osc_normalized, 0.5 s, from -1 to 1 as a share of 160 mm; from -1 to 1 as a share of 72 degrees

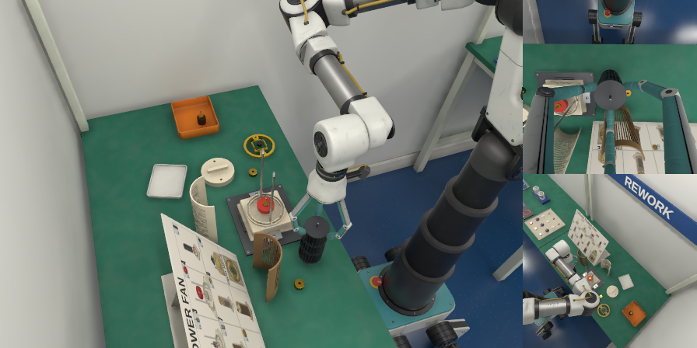R 406 -23 152, 0 0 -100, 46 89 0, 54, tips 0 -33 198, 29 17 199, -29 17 199. Base. Camera 701 428 979, -20 -60 -78, -96 29 3

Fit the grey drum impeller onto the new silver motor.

[-0.184, -0.440, 0.222, 0.000, 0.000, 0.000, 0.55, 0.000, 0.000, 0.000, 0.000, 0.000, 0.000, 0.000, 0.000, 0.000, 0.000, 0.000, 0.000]
